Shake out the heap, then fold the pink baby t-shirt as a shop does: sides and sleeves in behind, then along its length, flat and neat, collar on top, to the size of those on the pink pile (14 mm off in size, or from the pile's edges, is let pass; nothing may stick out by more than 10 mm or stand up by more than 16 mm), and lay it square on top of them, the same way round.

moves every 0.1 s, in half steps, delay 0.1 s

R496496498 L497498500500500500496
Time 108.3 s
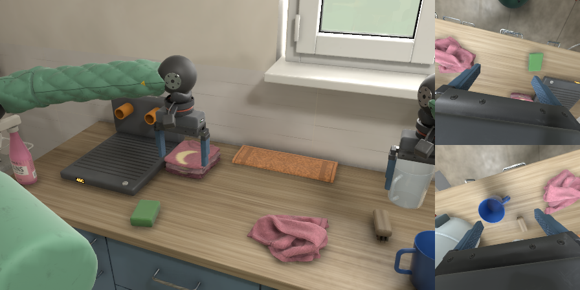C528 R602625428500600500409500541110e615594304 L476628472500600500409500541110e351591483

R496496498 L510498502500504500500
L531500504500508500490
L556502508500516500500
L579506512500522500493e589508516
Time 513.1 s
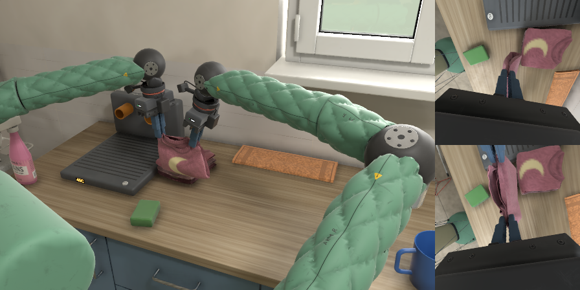C528 R479636509473595519547495588007e575588400 L453637524505600500565497576005e334601481

R463498515499502501500 L462498521500504503500
R464500517 L465500521500504503500
R464504520 L467502523500504503500
R466506526 L466504526500504503500
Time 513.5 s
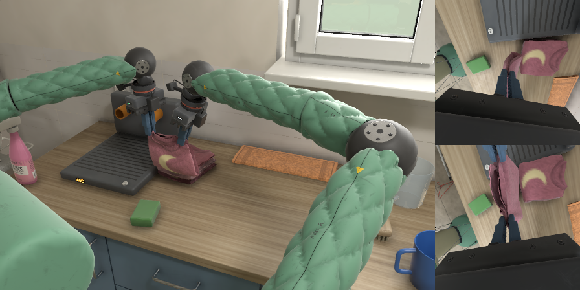C528 R470637513473595518548497588007e568588405 L445638529503600499567498574005e329603480

R469508528499502501500 L469508528
R472508529 L472510529503502503500
R479506525 L478508523501502504500
R485504516501500501500 L484504515500502503500
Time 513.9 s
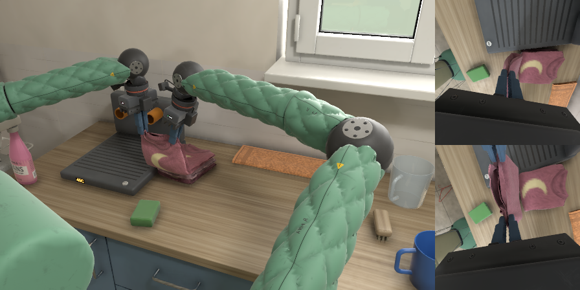C528 R464639520473595517549498587007e561590412 L438640536501600500569499573005e326605480

R493502507 L493500507
hold
R500496497500500500500
hold
L500496497
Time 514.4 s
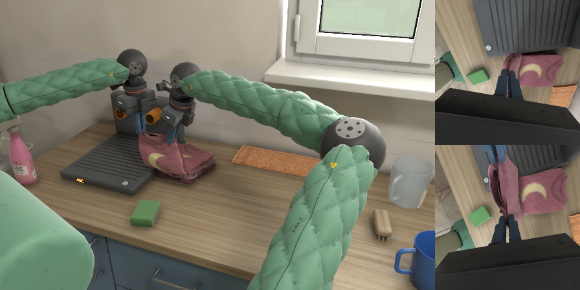C528 R462640521472594518549498587007e559591414 L437641538501600499569500572005e326606480

hold
hold
L502494496
hold
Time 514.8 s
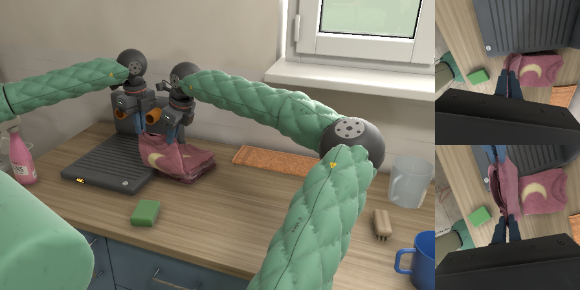C528 R462640522472594518549498587007e559591414 L437641538501600499569500572005e326606480

hold
hold
hold
hold
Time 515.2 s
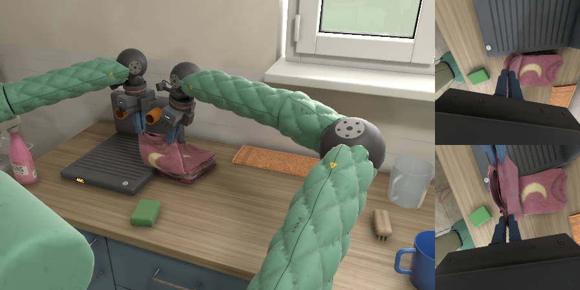C528 R462640522472594518549498587007e559591414 L437640538501600499569500572005e326606480

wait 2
R502504496e491510511 L500504497
R500512494 L499512496
R501512499 L501512499
R505506506 L507506505
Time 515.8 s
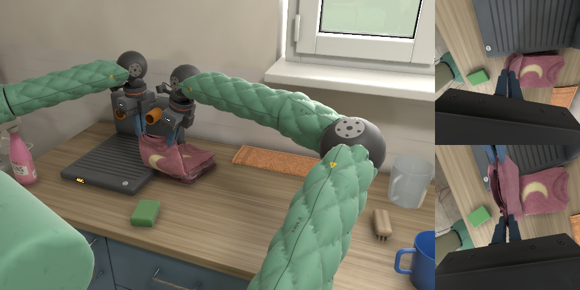C528 R462642521472594518548498587007e559591414 L436643538501600499569500572005e325607480

R514502515 L515502516e526500511
R519500523 L520500525
R523498531 L523498531
R524498535 L523500533
